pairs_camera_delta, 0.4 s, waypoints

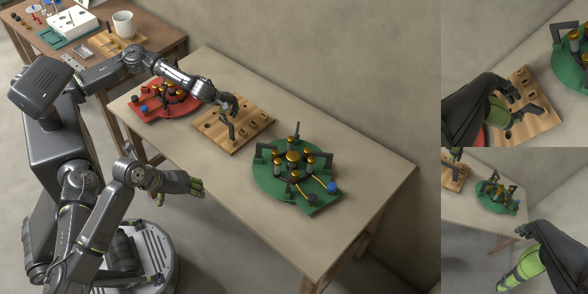R -119 140 1114, 6 64 76, 92 -34 21, 96, tips 15 -12 123, 21 106 124, 4 106 125, -13 107 122, -28 104 102. L 34 -120 1527, 6 65 76, -73 55 -41, 20, tips 15 -29 125, 24 -65 125, 6 -65 125, -10 -40 66, -22 -39 60. Base. Camera 2082, -6 -65 -76

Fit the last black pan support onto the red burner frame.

R: position x=+0 y=-1 z=+0 | L: position x=+1 y=+14 z=+22 rotation rx=+0.0 ry=+0.3 rz=+0.0 grip=+1 thumb thumb_x=+0 thumb_y=+0 thumb_z=+0 index index_x=+0 index_y=+0 index_z=+0 middle middle_x=+0 middle_y=-1 middle_z=+0 ring ring_x=+0 ring_y=+0 ring_z=+0 little little_x=+1 little_y=+0 little_z=+0 | base forward=+0 left=+0 turn_left=+0.0
